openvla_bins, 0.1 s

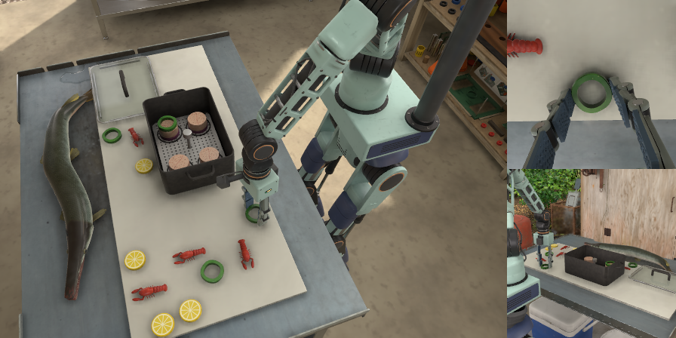R 5 107 1065, -1 59 80, -55 -68 49, 51. Base. Camera 957, 1 -59 -81

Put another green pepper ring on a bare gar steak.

127 122 121 128 128 128 92 128 128 128
